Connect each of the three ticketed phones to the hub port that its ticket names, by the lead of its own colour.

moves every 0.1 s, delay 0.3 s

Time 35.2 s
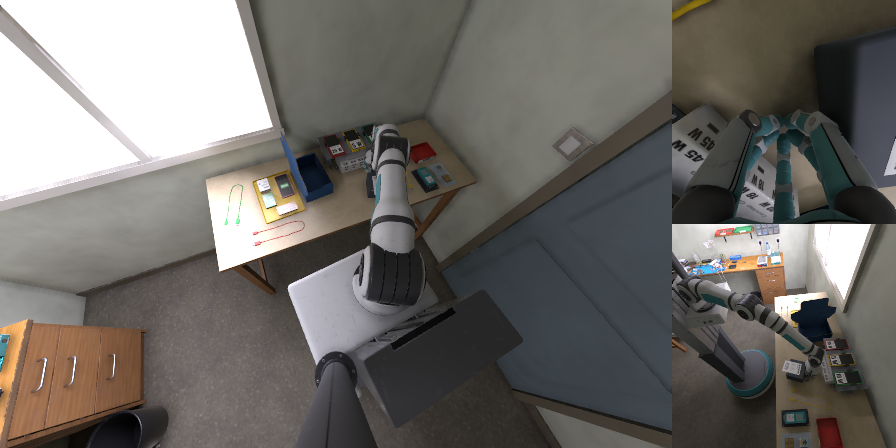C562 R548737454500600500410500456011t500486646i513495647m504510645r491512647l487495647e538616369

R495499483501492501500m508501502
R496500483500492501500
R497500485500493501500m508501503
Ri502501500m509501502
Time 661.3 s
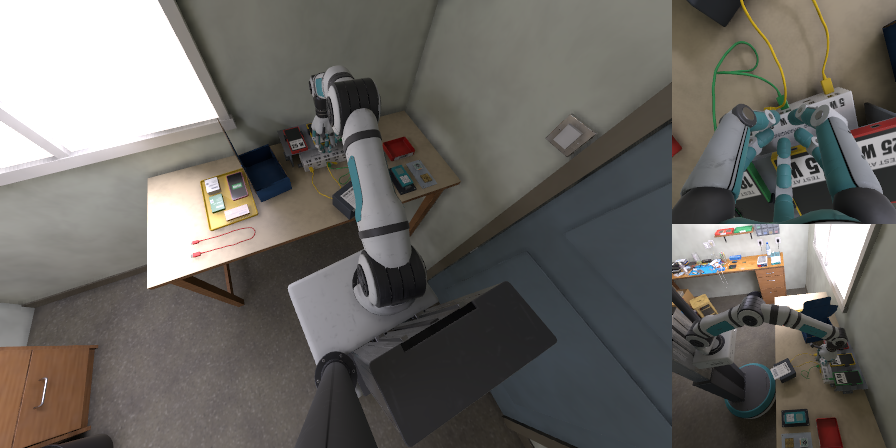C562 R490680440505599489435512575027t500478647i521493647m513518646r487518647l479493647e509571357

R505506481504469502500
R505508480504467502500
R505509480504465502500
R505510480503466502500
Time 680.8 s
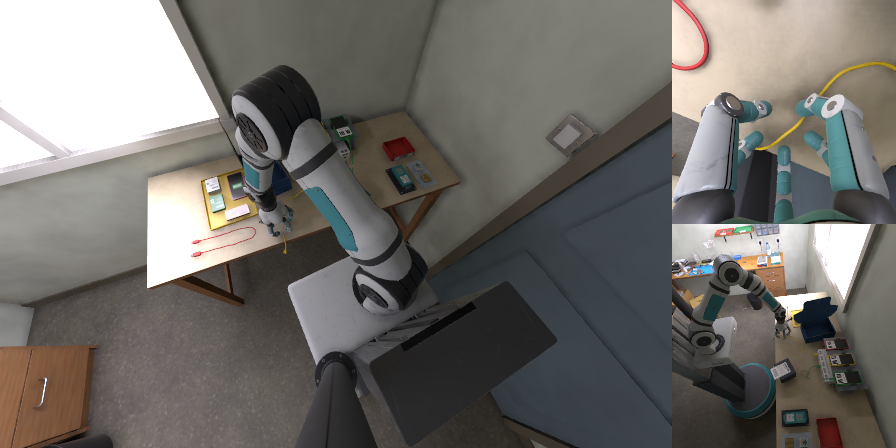C562 R443702357506600500600494503056t500464646i534489646m521529647r479529646l466489647e479552324

R501486496500495501500
R501485494500492502500
R502485491499489502500i499500500m499499500r501499500l502500500
R501485487499484502500t500504500i496501500m497496500r503496500l505501500
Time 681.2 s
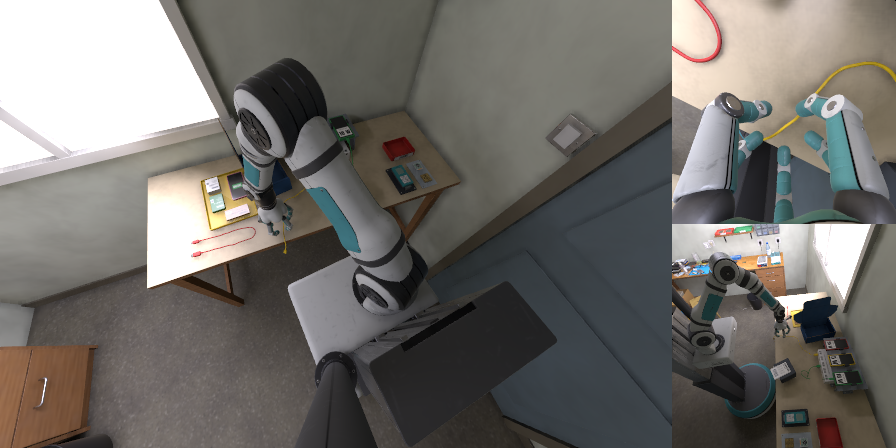C562 R443698357504600501600496508056t500464646i534489646m521529647r479529646l466489647e482549321

R500486484499478501500t500508500i492502500m495493500r505493500l508502500
R500488479499472501500t500510500i490503500m494492500r506492500l510503500
R500490476499466501500t500506500i496502500m497496500r503496500l505502500
R500492474499460501500t500504500i495502500m497496500r503496500l505502500
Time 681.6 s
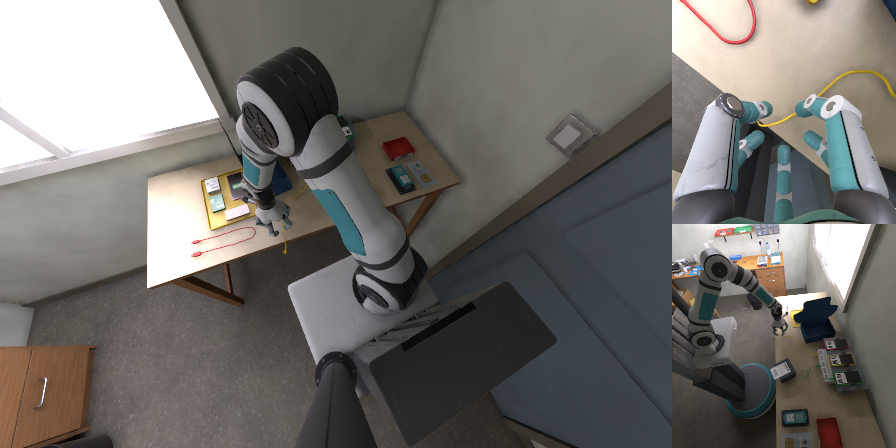C562 R443692352502600500596498527051t500466646i532489646m520527647r481527646l468490647e485545318

R500494473500457501500t500501500i498501499m498498499r501498499l503501499
R501497474500455501500t500504498i493502497m495494497r504494497l507502497
R502499477501454501500t500502500i498500500m499499500r501499500l501500500
R502501479501454501500i498501499m498497499r502498499l503501499
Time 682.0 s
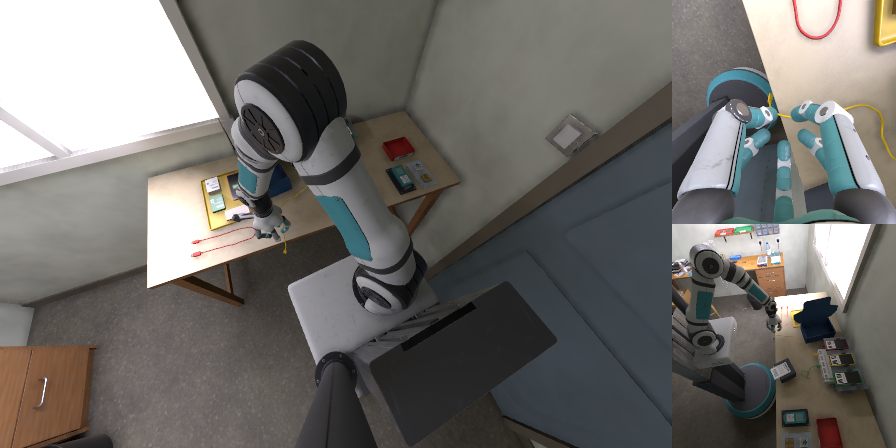C562 R442688341500600500563499578035t500474646i525492646m515520647r485520646l476492647e488540310

R503503481501454500500t500503499i495502498m497495498r503496498l505502498
R503505484501454500500t500499501i502500501m501501501r499501501l498500501
R504507486501455500500t500499501i502499502
R504508488500456500500m503504502
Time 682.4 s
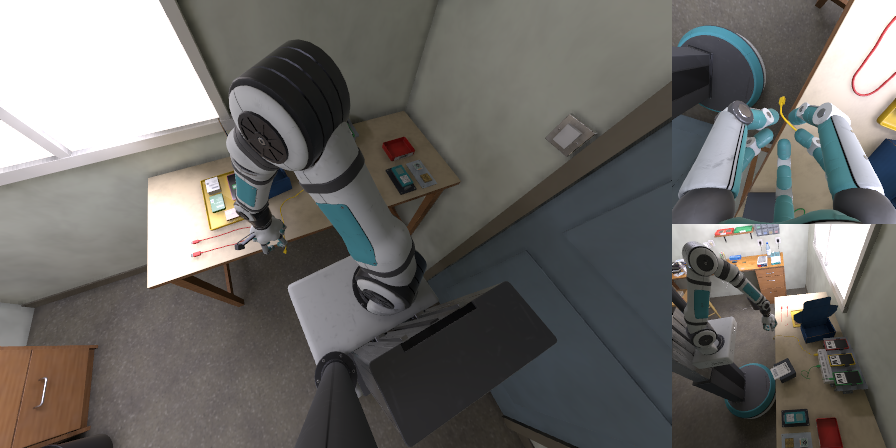C562 R442689332499600502499498600027t500477646i521493645m512517645r488517645l480494645e488538305

R503508489499456499500l498499501
R502509490498456497500
R501510491497456495500
R500510491496456494500
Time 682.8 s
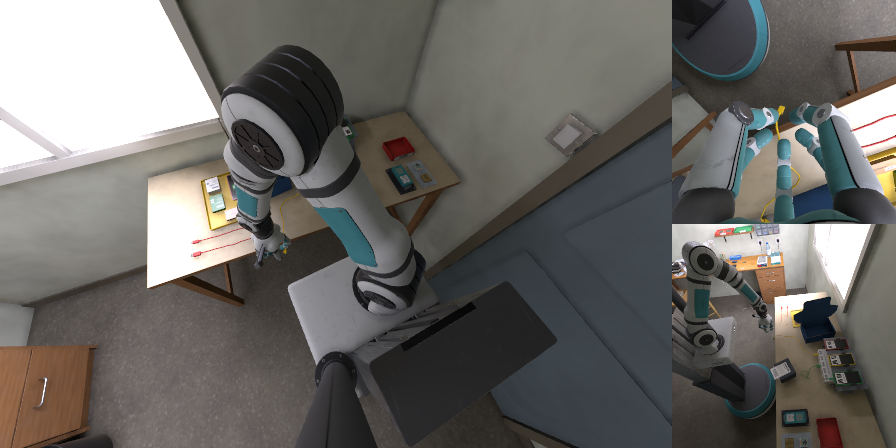C562 R443693326498600501437498578032t500476647i523493647m514519647r486519646l477493646e486539305

R500511491496457492500
R499511493497459490500
R498511493498461489500
R498511494500463487500
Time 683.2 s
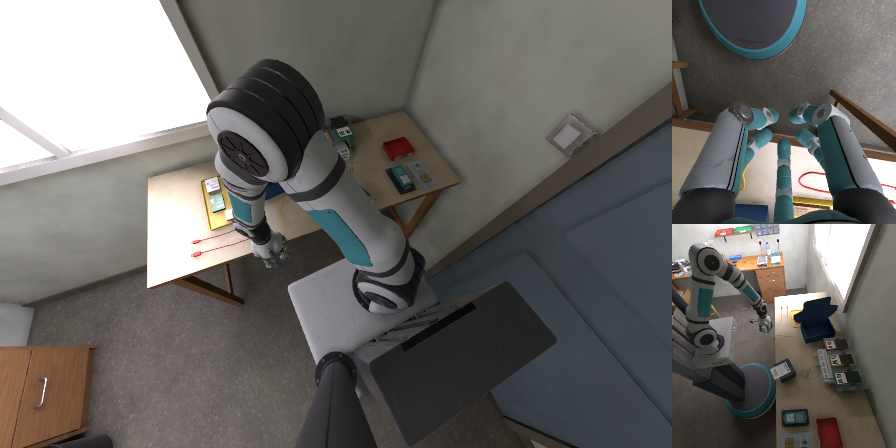C562 R443697322508600498403509524032t500476647i523492647m514519647r486519646l477493647e479543305

R499511495504466486500
R500511497508470486500
R500511498512474486500
R501510500516477486500
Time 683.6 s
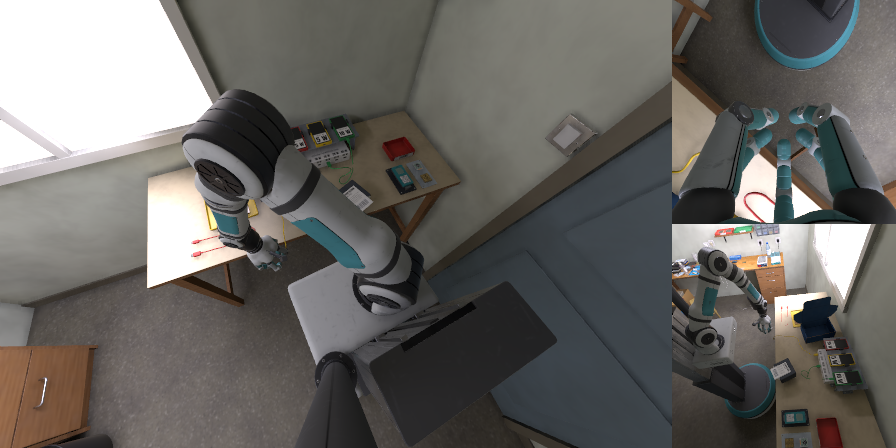C562 R443702320524597505406525475032t500476647i523492647m514519647r486519646l477493647e472548303

R501510501519480487500
R502509503522483488500
R503509504523485489500
R503509504522487490500
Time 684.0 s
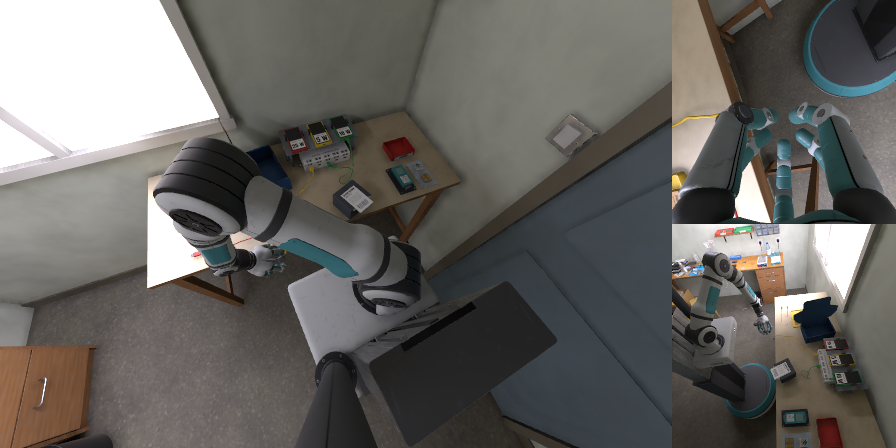C562 R443707321538584539432554450032t500476647i523492647m514519647r486519646l477493647e458560292

R503508504522488491500
R503507505520489492500
R503507505518490493500
R503506505516492494500
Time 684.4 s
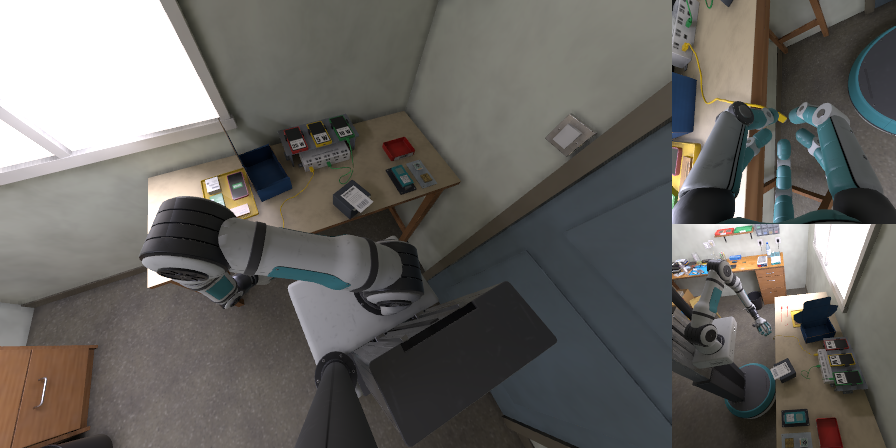C562 R444710324538559571452578460032t500476647i523492647m514519647r486519646l477493647e448575281

R503505504514493494500
R503504504511493495500
R503503503509494496500
R503502503508495496500
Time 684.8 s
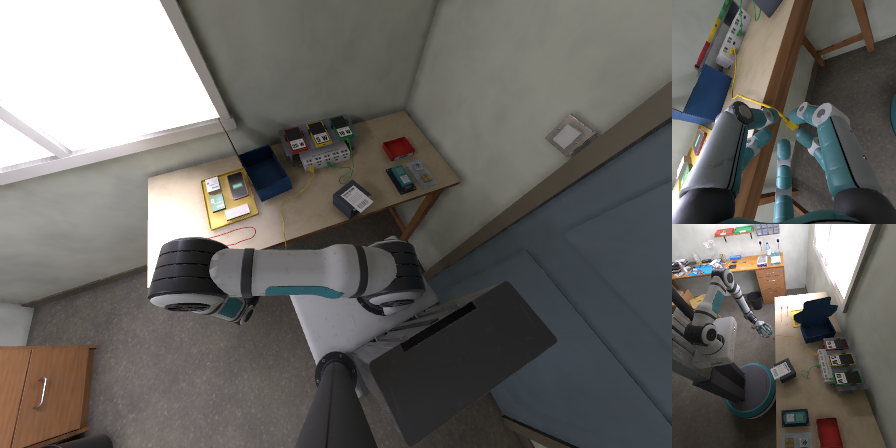C562 R445712327533536587465590476032t500476647i523492647m514519647r486519646l477493647e443589274

R502502502506497497500
R501501501503498499500
R501500501
hold
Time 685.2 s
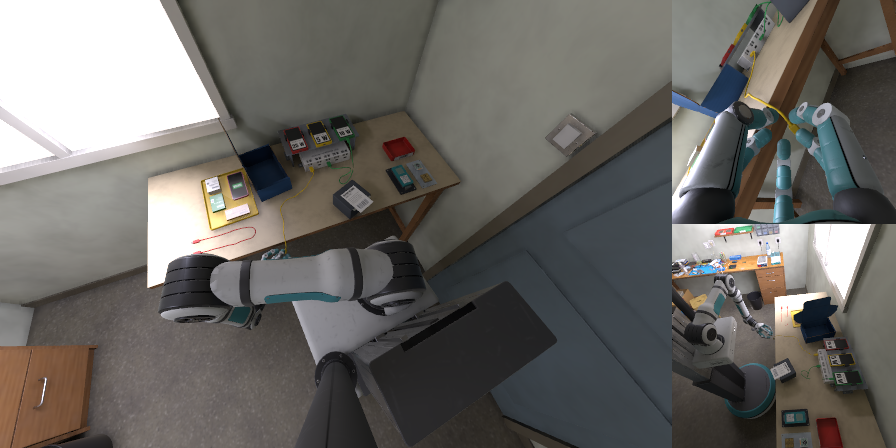C562 R445713328529524593472595484032t500476647i523492647m514519647r486519646l477493647e442597272

hold
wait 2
R501500500502499499500
R502500501503498498500
hold
